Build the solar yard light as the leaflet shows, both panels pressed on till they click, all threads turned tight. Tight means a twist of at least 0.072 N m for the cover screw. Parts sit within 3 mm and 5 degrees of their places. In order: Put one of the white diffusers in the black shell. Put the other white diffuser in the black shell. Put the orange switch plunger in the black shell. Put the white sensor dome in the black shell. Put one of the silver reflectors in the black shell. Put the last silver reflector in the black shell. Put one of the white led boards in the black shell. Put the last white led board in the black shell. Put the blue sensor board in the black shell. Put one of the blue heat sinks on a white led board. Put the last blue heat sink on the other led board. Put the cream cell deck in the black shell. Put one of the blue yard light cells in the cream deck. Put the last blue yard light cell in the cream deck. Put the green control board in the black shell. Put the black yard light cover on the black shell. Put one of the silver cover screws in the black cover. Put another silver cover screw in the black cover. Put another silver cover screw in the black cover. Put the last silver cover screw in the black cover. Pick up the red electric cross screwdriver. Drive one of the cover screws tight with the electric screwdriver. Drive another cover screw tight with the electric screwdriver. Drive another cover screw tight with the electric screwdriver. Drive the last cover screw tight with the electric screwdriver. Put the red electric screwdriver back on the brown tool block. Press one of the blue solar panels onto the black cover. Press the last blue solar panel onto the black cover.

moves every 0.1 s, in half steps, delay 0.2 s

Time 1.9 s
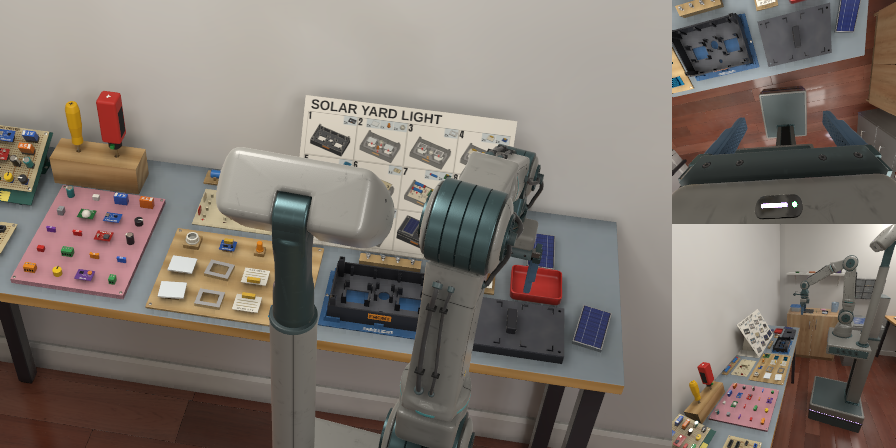C544 R574801532500600501596500471110e546702459

hold
B500500502
B500500509
B500500519
B500500530
R498500500 B500500538
B500500546
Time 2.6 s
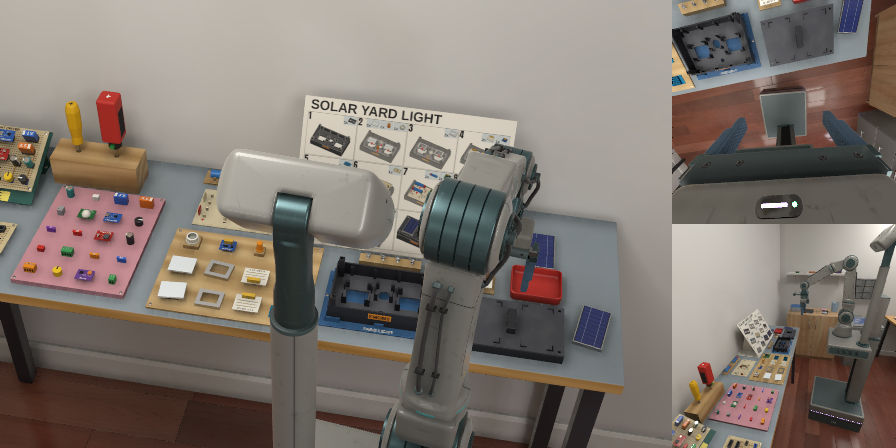C544 R570801534500600501597500476110e545702459

B500500554
B500500561
B500500567
B500500573
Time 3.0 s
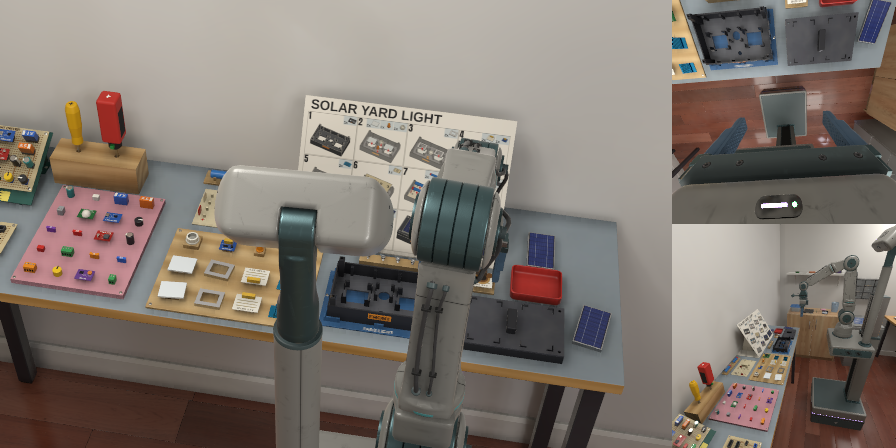C544 R557801537500600501599500488110e541702460

R498500500 B500500578
B500500582
B500500584
B500500586
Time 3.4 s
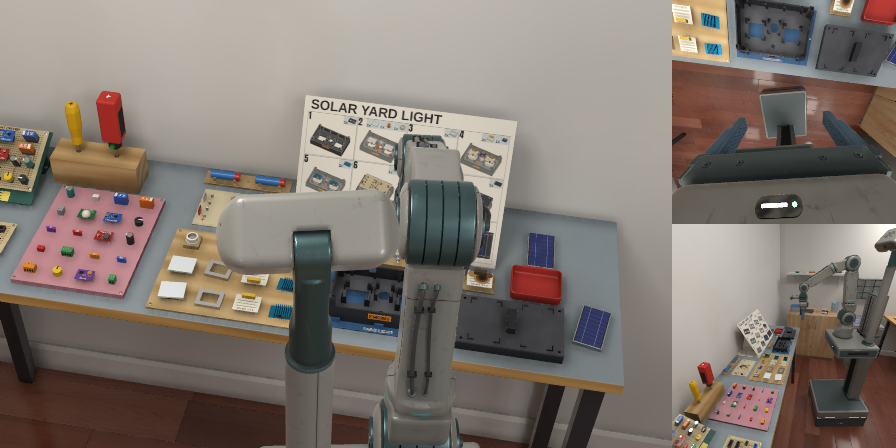C544 R532801539500600501599500512110e535702460

B500500586
B500500586
B500500584
B500500582
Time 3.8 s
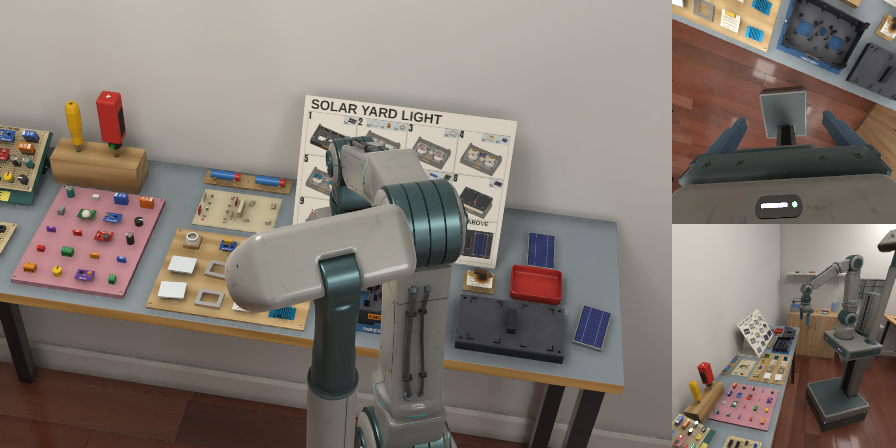C544 R507801534500600500593500536110e530702459

B500500578
B500500573
B500500566
B500500560
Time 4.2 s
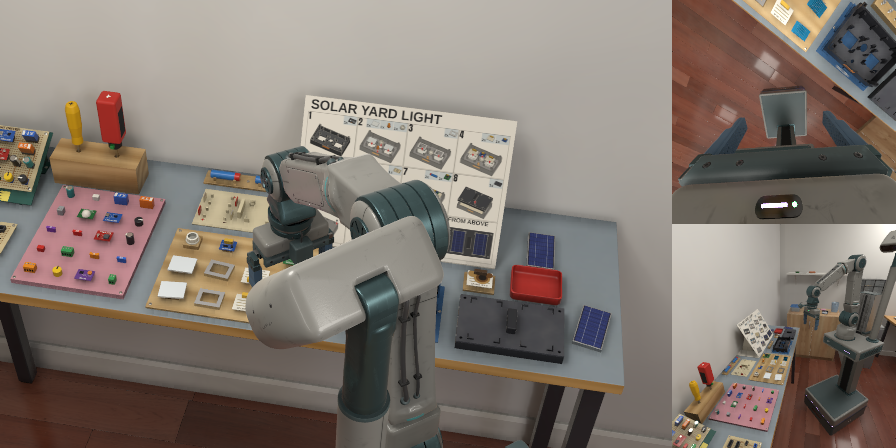C544 R487801526500600500584500554110e525702456

B500500553
B500500545
R502500502 B500500535
B500500526
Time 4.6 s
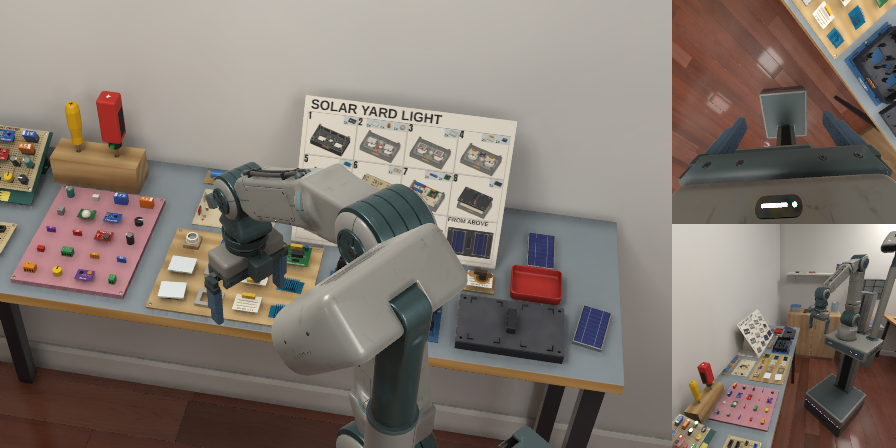C544 R473801516500600500574500568110e521702454

B500500517
B500500509
B504500503
B511500504
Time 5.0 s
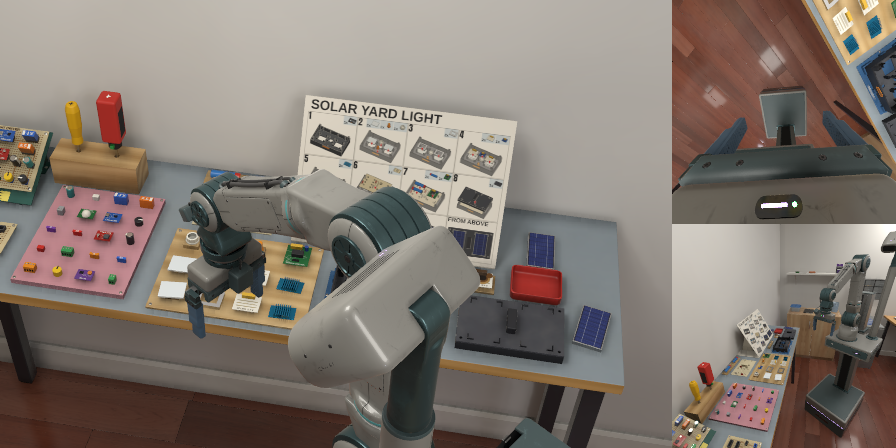C544 R468801511500600500569500573110e520702453

R500500502 B521500507
B531500512
R498500502 B541501515
B549501518
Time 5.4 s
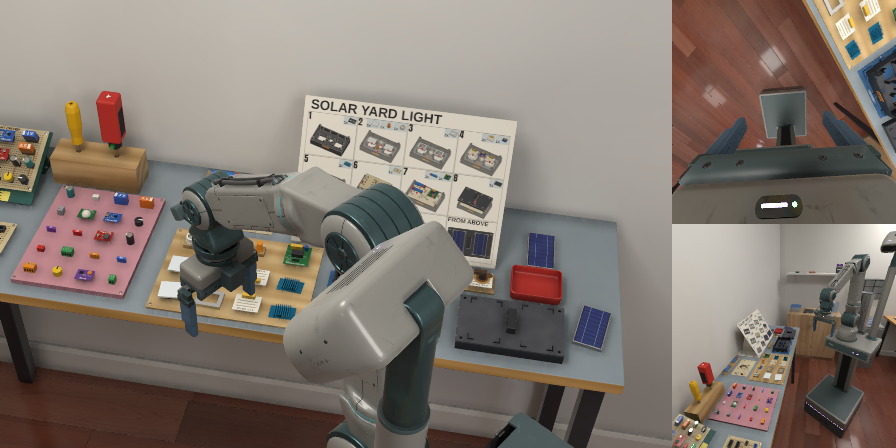C544 R462800514499600500568500574110e515702458

B556501520
B561501521
B566501524
B570502526
